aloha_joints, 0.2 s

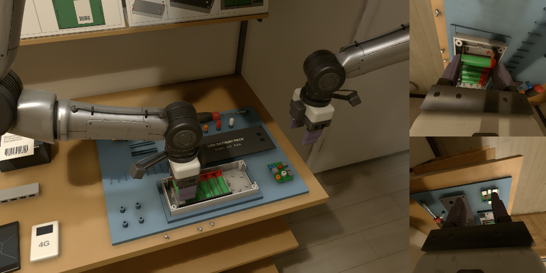R joints -31 51 -59 123 -7 -65 -16, -3 -237 123, 0 0 -100, -100 -1 0, 51. L joints -7 30 -94 107 -9 -77 6, -36 86 75, 0 0 -100, 100 1 0, 64. Torso joints 608. Base. Camera -503 213 688, 67 -25 -69, -31 -95 4
[-0.114, 0.525, -1.644, 1.864, -0.157, -1.347, 0.112, 0.68, -0.546, 0.895, -1.033, 2.143, -0.118, -1.142, -0.286, 0.54, 0.608, 0.000, 0.000, 0.000]

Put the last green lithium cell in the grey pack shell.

[-0.114, 0.517, -1.642, 1.838, -0.156, -1.328, 0.112, 0.57, -0.546, 0.895, -1.033, 2.143, -0.118, -1.142, -0.286, 0.54, 0.608, 0.000, 0.000, 0.000]
